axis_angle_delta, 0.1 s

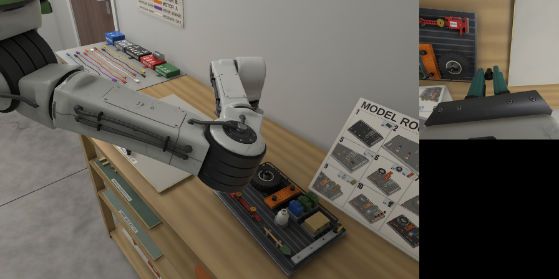R 815 -88 117, 0 1 -100, -11 99 1, 21. Base. Camera 269 -532 649, 55 58 -60, 74 -67 3

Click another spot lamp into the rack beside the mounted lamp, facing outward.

position: -1.0 -7.1 0.2; rotation: -0.02 0.00 -1.00 23.0; gripper: 1.0
base: 0.0 0.0 0.0
